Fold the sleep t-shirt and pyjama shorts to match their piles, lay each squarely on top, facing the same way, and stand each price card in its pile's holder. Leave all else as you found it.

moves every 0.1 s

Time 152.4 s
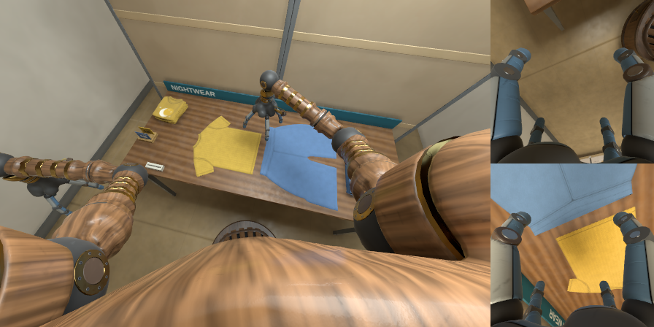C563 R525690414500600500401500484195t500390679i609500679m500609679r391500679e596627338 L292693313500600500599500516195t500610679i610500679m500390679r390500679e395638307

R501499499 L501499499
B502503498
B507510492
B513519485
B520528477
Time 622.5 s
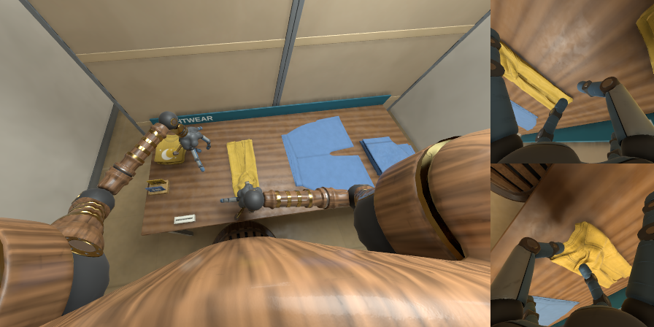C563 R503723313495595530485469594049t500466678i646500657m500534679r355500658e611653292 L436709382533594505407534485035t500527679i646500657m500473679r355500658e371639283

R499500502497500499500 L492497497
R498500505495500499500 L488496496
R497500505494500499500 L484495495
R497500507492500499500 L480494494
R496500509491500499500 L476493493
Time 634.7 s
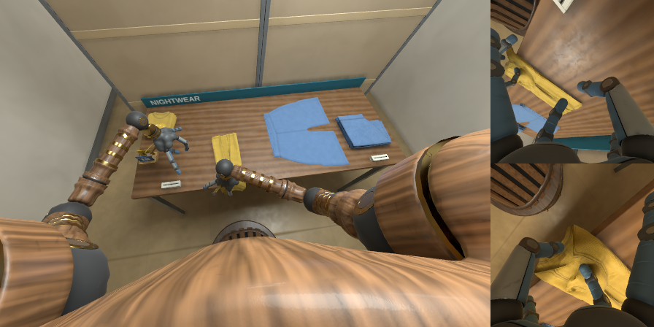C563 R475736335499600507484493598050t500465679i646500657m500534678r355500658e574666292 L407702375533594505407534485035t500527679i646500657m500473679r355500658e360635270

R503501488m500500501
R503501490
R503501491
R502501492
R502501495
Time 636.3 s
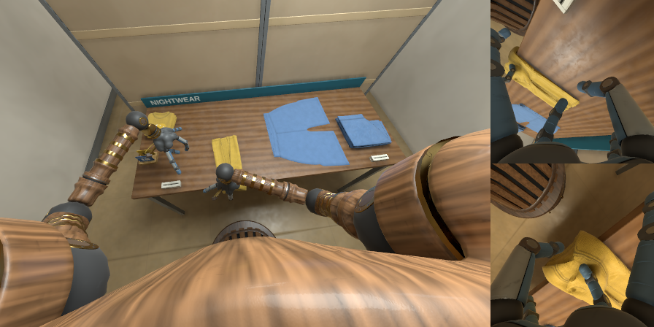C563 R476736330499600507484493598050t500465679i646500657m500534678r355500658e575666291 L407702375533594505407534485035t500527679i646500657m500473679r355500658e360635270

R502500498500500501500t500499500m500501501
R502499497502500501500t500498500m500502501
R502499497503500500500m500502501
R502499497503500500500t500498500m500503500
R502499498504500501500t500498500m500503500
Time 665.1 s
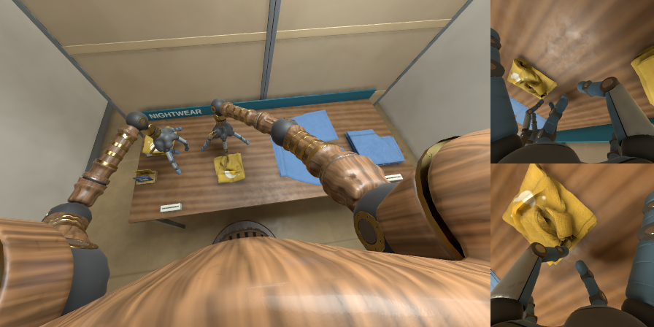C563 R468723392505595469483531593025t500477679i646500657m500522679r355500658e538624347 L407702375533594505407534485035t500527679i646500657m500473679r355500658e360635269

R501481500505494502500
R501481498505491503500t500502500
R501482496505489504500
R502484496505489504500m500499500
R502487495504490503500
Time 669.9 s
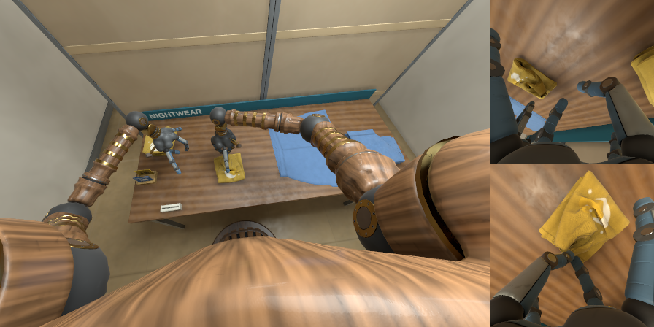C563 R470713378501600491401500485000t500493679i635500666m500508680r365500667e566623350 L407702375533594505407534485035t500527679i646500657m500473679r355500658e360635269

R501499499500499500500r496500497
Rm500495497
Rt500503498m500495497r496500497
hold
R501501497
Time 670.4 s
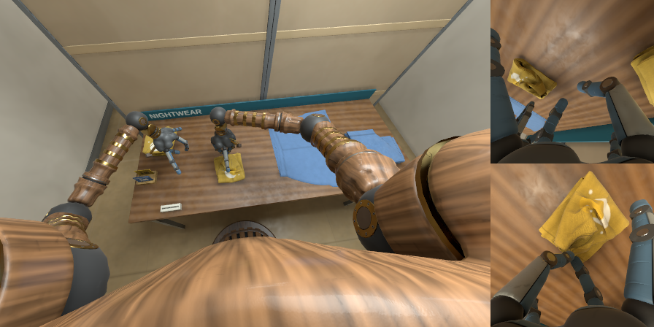C563 R470713378501600491401500484000t500493679i632500668m500508679r362500665e566622350 L407702375533594505407534485035t500527679i646500657m500473679r355500658e360635269

R501504495m500496497
R501507493499500500500t500503498
R501508492t500502498
R500511491499500500500m500496498
R500514490498500500500
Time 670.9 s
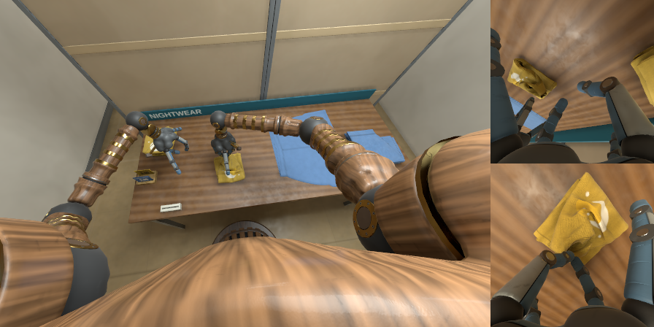C563 R470717375502599490401500484000t500492678i632500668m500509678r362500665e565625348 L407702375533594505407534485035t500527679i646500657m500473679r355500658e360635269

R500516491e492505497
R501517494499500500500e492504498
R501517497
R501516498
R501514498t500507496m500489494
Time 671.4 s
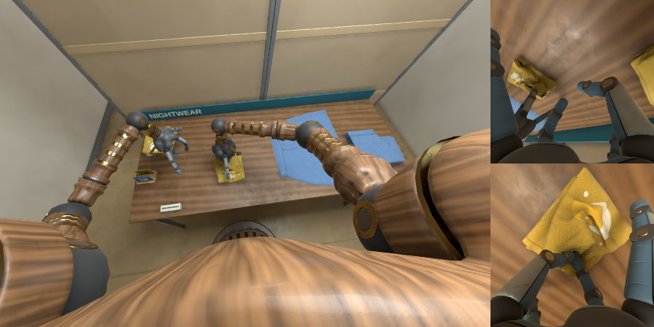C563 R469727372502599488401500484000t500492678i632500668m500508678r362500665e563628346 L407702375533594505407534485035t500527679i646500657m500473679r355500658e360635269

R502512498t500518489m500474482
R502508499t500528481i495500503m500462469r503500502
R501505499t500528480i493500504m500462468r505500504
R501503499i492500505r506500504
Ri492500505m500461468r507500504
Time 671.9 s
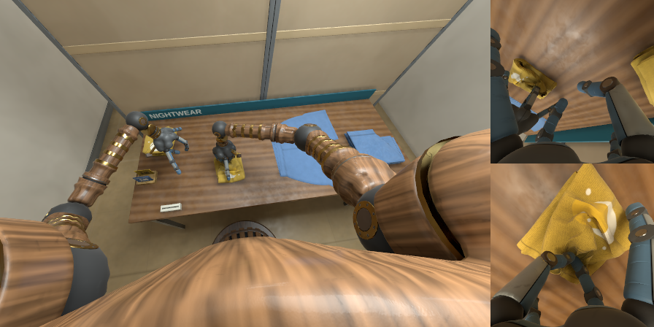C563 R470732372502599488401500484000t500495677i626500672m500507678r366500668e561630345 L407702375533594505407534485035t500527679i646500657m500473679r355500658e360635269

Ri492500504r505500503
Rt500527481i495500503r507500504
Ri497500501r508500505
Ri497500501
Rt500527480i498500501m500460467r505500503
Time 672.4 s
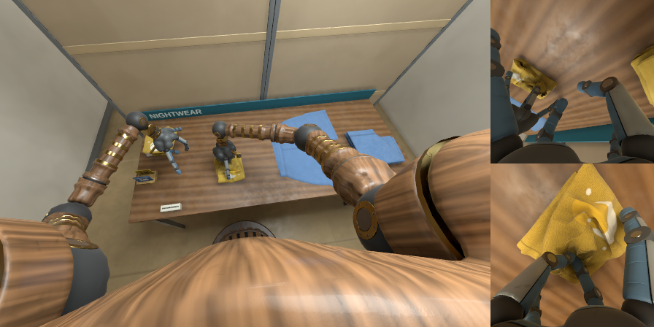C563 R470732372502599488401500484000t500495678i618500676m500507678r377500674e562630345 L407702375533594505407534485035t500527679i646500657m500473679r355500658e360635269

Ri498500501r502500501
hold
R501499500t500525482i501500499m500463470r498500499
R501499502t500514490i512500493m500477483r489500493
R501499503t500499498i520500489m500496496r481500487
R500500503t500490501i522500486m500508500
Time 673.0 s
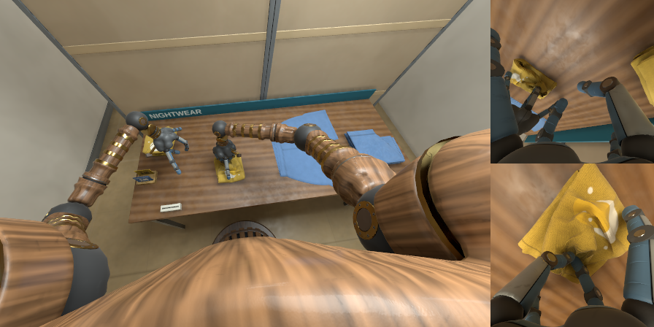C563 R470732373502599488401500484000t500493678i627500671m500508678r370500670e561630345 L407702375533594505407534485035t500527679i646500657m500473679r355500658e360635269

R500500503t500494501i517500488m500505501r485500488
R501499503t500491501i507500494m500509501r490500492
R501499503t500495500i506500495
R501499503t500494500i505500496m500507500
R501499503m500504501
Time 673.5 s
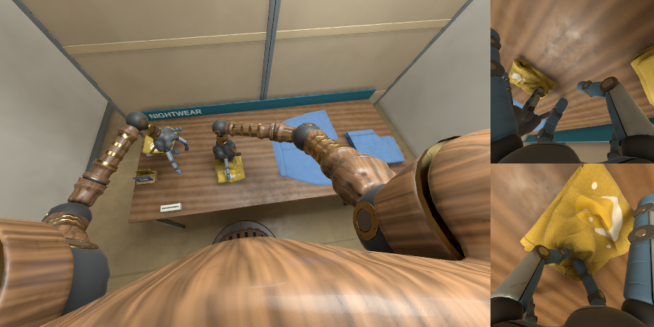C563 R469732375502599488401500484014t500483678i641500662m500517678r354500657e560630345 L407702375533594505407534485035t500527679i646500657m500473679r355500658e360635269

R500499503t500495501i505500496m500505501
R500500503t500495500m500505500
R501500503m500505500
R502500503t500497500i502500498m500504500
R501499503t500497500m500504500
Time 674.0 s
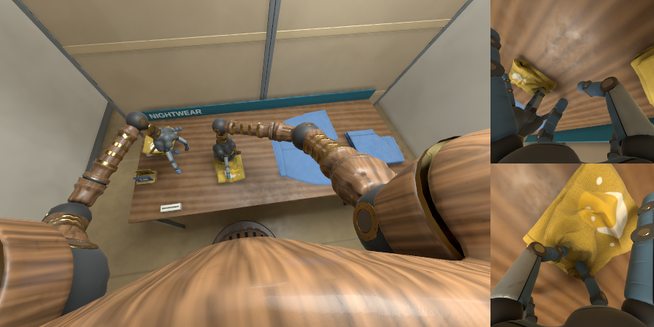C563 R469732378502599488401500484027t500477679i644500659m500523679r354500657e559629345 L407702375533594505407534485035t500527679i646500657m500473679r355500658e360635269

R501499503t500495500m500505500
R501499503t500496500
R501500503t500496500m500504500
R500500503
R500499503t500496500m500504500
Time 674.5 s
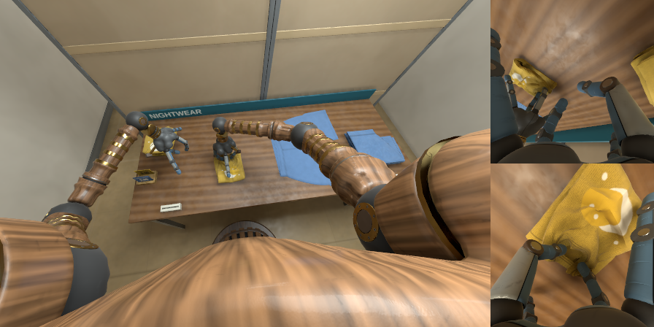C563 R469732380502599488401500484038t500471679i644500659m500529678r354500657e557629346 L407702375533594505407534485035t500527679i646500657m500473679r355500658e360635269

R501499503
R501500504t500496500m500504500
R501500504
R501499503t500496500m500504500
R501499503
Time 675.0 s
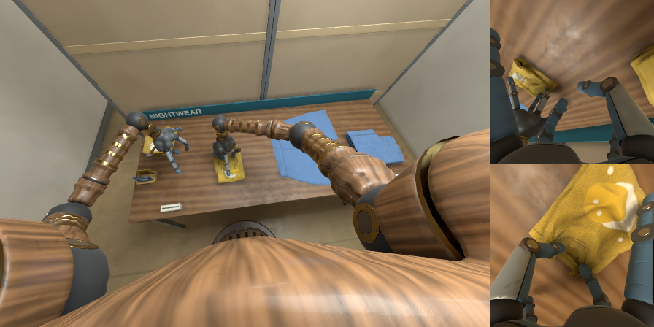C563 R469733382502599488401500484048t500466678i644500659m500533678r354500657e556628346 L407702375533594505407534485035t500527679i646500657m500473679r355500658e360635269

R501500503t500496500m500504500
R501500503e494496503
R501500503t500496500m500504500
R501499502m500503501
R501499501
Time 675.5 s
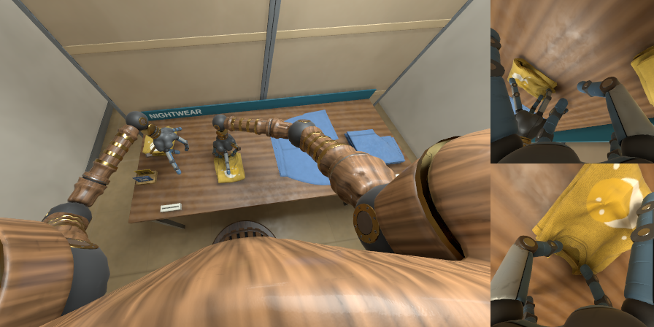C563 R469733384502599488401500484058t500461678i644500659m500538678r354500657e555627347 L407702375533594505407534485035t500527679i646500657m500473679r355500658e360635269

hold
hold
R501499500m500502500
R501500501t500497501m500503500
R501500501m500504500
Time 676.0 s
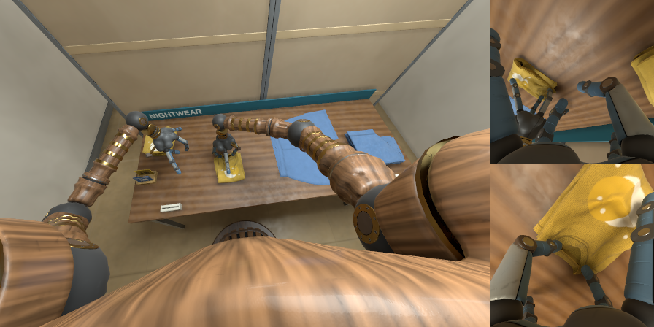C563 R469733385502599488401500484063t500459679i644500659m500541679r354500657e554627347 L407702375533594505407534485035t500527679i646500657m500473679r355500658e360635269

R501499501
R501499501t500497500m500503500
Rt500498500
R501499500t500496500m500504500
R500499501t500498500m500502500
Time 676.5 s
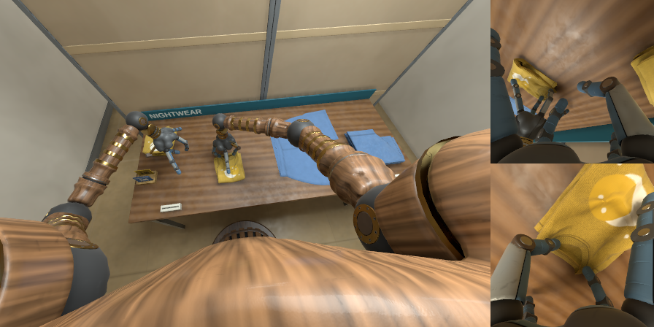C563 R468733386502599488401500484071t500454679i644500659m500546679r354500657e554627347 L407702375533594505407534485035t500527679i646500657m500473679r355500658e360635269

R500500501t500496500m500504500
R501500501t500498500m500502500
R501499501t500496500m500504500
Rt500499500m500502500
R500499501t500496500m500504500
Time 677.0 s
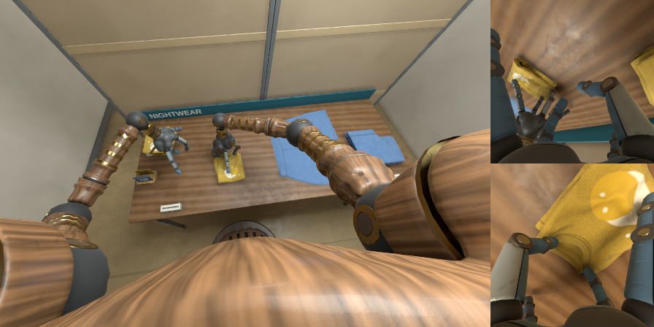C563 R468733387502599488401500484079t500451679i644500659m500549679r354500657e553626347 L407702375533594505407534485035t500527679i646500657m500473679r355500658e360635269

Rt500498500m500502500
R501499501t500495500m500505500
R501499501t500499500m500502500
R500499501t500496500m500505500
hold
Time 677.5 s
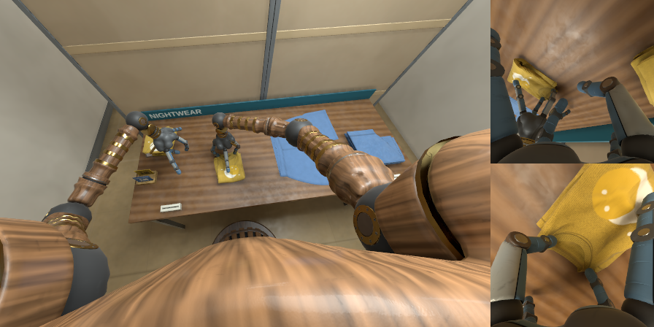C563 R468733388502599488401500484089t500446679i644500659m500554679r354500657e552626347 L407702375533594505407534485035t500527679i646500657m500473679r355500658e360635269

hold
hold
hold
R501496500
R501492500
R501488500
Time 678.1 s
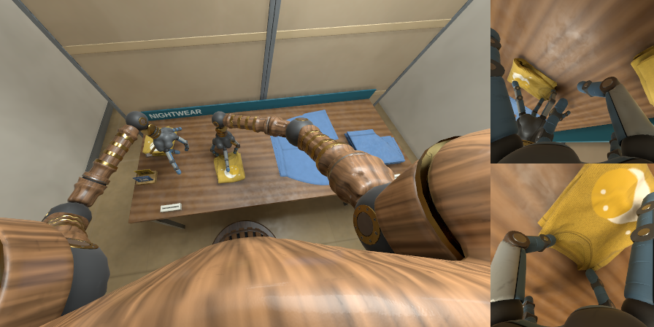C563 R468731388502599488401500484092t500444679i644500659m500556679r354500657e552626348 L407702375533594505407534485035t500527679i646500657m500473679r355500658e360635269

R501486500
R501484500
R502482499500500501500t500502500i502500498m500497500
R506481497500501504500t500505498i501500499m500493498r501500501e518496503
R509480495501501507500t500503500i502500498m500497500r500500501e528498501
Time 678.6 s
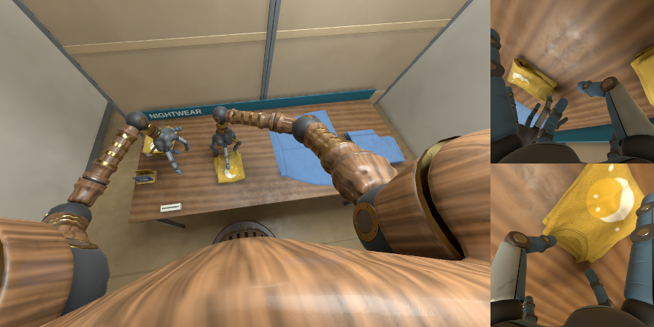C563 R469722388498599489401496485085t500447678i643500660m500552678r354500658e559623349 L408702375533594505407534485035t500527679i646500657m500473679r355500658e360635269

R513481492501500508500t500505499i502500498m500494499
R516482489501500507500t500511497i499500501m500484496r505500504
R517485487500500507500t500503500i503500497m500498500r501500500
R517488487500500506500t500506499i501500499m500491498r501500500
R516491488500500505500t500497502i504500496m500505502r497500497
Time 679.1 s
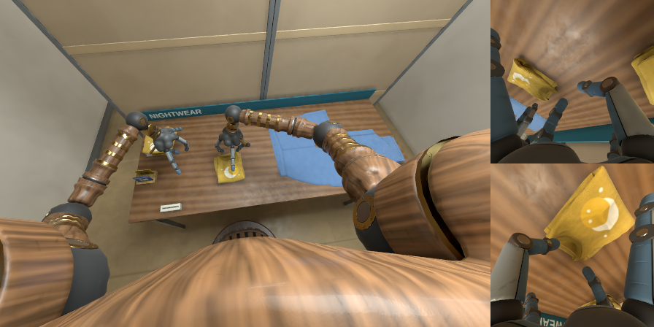C563 R476713382485598491403483484068t500455677i642500661m500543677r361500664e579626345 L407702375533594505407534485035t500527679i646500657m500473679r355500658e359635269

R514493490500500504500t500499501r494500494
R512495491500500503500
R510496493500501502500i505500496m500502501
R506497496i503500497
Ri504500497
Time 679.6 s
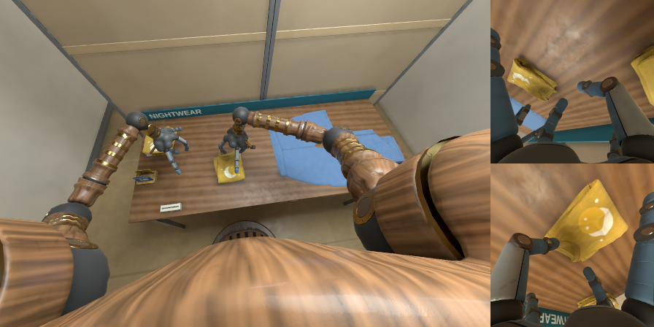C563 R481711379480598492403479485075t500453679i645500658m500547679r360500663e588629340 L407702375533594505407534485035t500527679i646500657m500473679r355500658e359635269

Ri501500499
hold
Rm500499500
R503499497t500503499i499500500m500494498r495500496 L504499497
R506498496500500501500t500502500i502500498m500498500r494500495 L507500495
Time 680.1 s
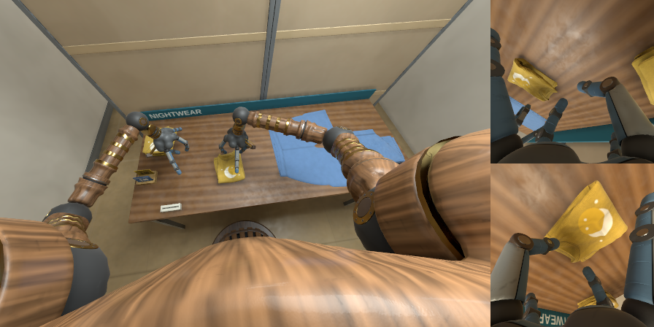C563 R481711378481598492403479485071t500454678i642500661m500545678r359500662e589629340 L408702374533594505407534485035t500527679i646500657m500473679r355500658e360635269

R508497495t500505499i502500498m500493498r496500496 L509500494
R508497495501500501500t500500501i505500496m500500501r496500497 L510500493500500501500
R509497494t500503499i504500497m500495499r499500499 L512501492
R510497494500500501500t500509497i499500500m500487496r505500504 L513502491
R511497493500500501500t500501500i501500499m500499500r499500499 L515503490500500501500
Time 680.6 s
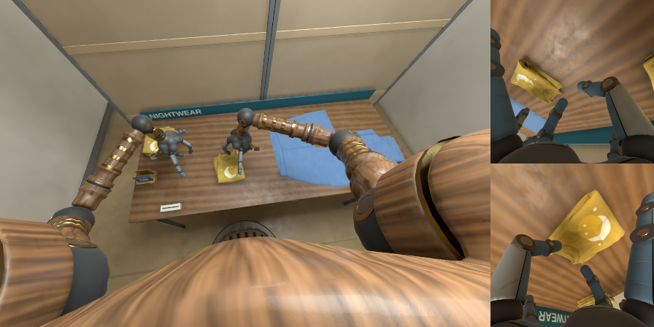C563 R486710376479597492404478485054t500461676i642500662m500536676r357500660e594630337 L413703371532595506407533485035t500527679i646500657m500473679r355500658e361637267

R512497491501500501500t500506499i499500500m500492498r503500502 L517503489
R513498490501500501500t500497502i506500495m500505503r496500497e514500493 L519504487
R513498489501500502500t500501500i504500496m500499500r499500499e515500492 L519504485500500501500
R514498487t500509497i502500498m500486495r503500503 L522505484
R514498486501500502500t500502501i504500496m500498501r500500499 L524506483499500501500t500501500m500499500
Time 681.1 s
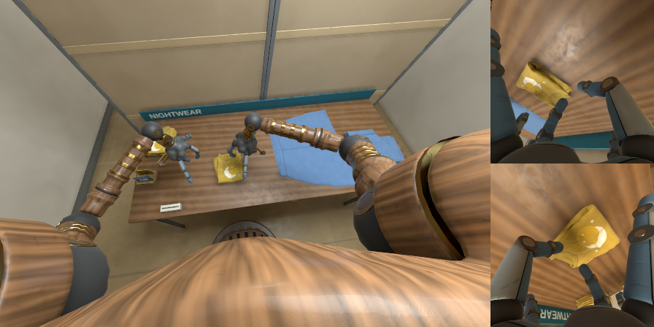C563 R492709370476597495404475485044t500466676i640500663m500530675r359500662e603630332 L424706363531595506406531485035t500527679i646500657m500473679r355500658e364642262

R513499485t500501502 L524507482499500502500
R511500483501500501500t500499503m500505504r495500495 L524507482
R510502482t500500501m500501501 L524508482500501501500
R510503483t500508497i502500498m500488496r498500498 L524508482
R509505483t500502500i505500496m500499500r495500495 L523508482499500501500
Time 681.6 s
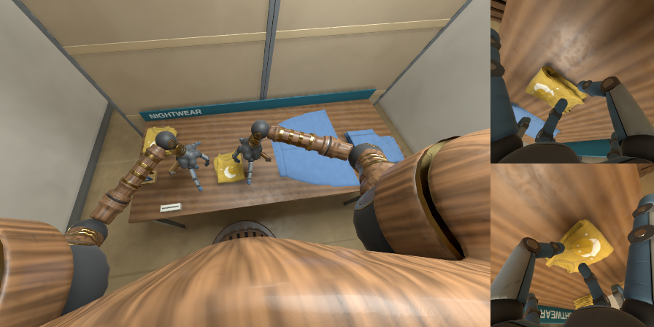C563 R498710362474597496405474485040t500468678i640500662m500528677r360500663e611632324 L437710354528596505405529485037t500528679i646500657m500472679r355500658e368647258

R508506484t500505498i504500496m500495498r496500496 L522509482
R507507485t500511495i502500499m500486493r498500498 L520509484500500501500
R506508485t500502501i504500496m500501502r494500495 L519508485500500501500
R505508486t500502500i503500497m500497499r495500495 L517507486
R504508487t500494504i504500496m500508505r493500494 L515507487499500501500
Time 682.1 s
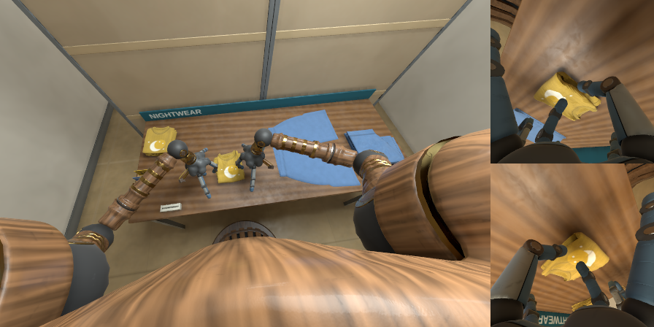C563 R501714354474597496405474484031t500473677i644500659m500524676r357500660e615634318 L447715346527596505405527484037t500528679i646500657m500472679r355500658e372650255

R503507489t500499501i501500499m500500501 L513506489
R502507490t500505498i495500504m500493497r504500503 L511505491
R502506492t500500501i501500499m500503502r500500499 L509505492
R501505492t500498501m500504502r499500499 L508504492
R501504493t500497502 L507503493500500501500
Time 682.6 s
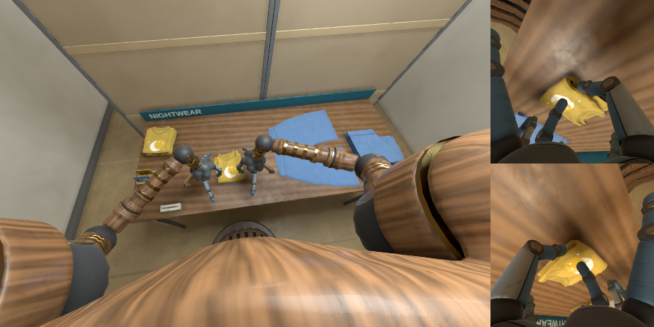C563 R502718349474597496405474484035t500472678i645500658m500527678r355500658e616636315 L453718341526596504405526484037t500528679i646500657m500472679r355500658e374652254

R501503494 L506503495
L503501497
R500500498
hold
L500500499
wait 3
R499500499 L499500499
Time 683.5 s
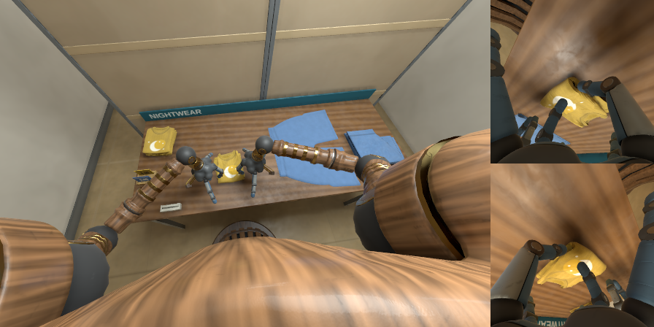C563 R502719348475597496405474484036t500472679i646500657m500528679r354500658e616636314 L454719341525597504405525484037t500528679i646500657m500472679r355500658e374652254

hold
hold
hold
R499501499 L501501499
R498502500500500499500 L503502500500500501500
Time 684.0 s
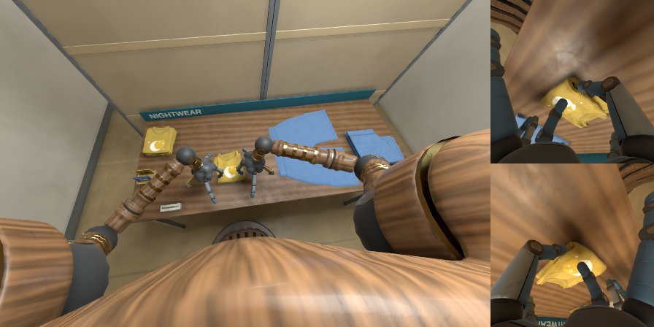C563 R501720348475597496405474485036t500472679i646500657m500528679r354500658e616637314 L454720341525597504405525484037t500528679i646500657m500472679r355500658e374652254

R496504500 L504504501
R494506500500500498500 L505506501500500502500
R492508500501500497500 L506508501500500503500
R491509499501500497500 L507509502500500503500
R492508499 L507508502500500502500
